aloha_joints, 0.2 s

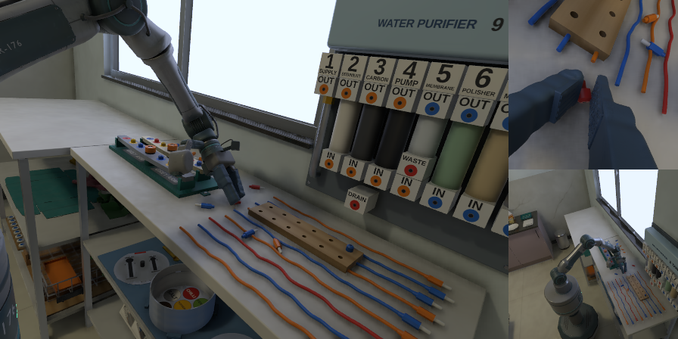R joints -30 53 85 -54 69 -59, 634 133 859, 23 -73 -64, -87 -44 20, 12. Torso joints 134. Base. Camera 292 -493 1197, 50 80 -33, 87 -48 15
[-0.523, 0.927, 1.482, -0.934, 1.199, -1.034, 0.14, 0.134, 0.000, 0.000, 0.000]

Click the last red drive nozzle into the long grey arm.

[-0.523, 0.917, 1.482, -0.931, 1.204, -1.041, 0.10, 0.134, 0.000, 0.000, 0.000]
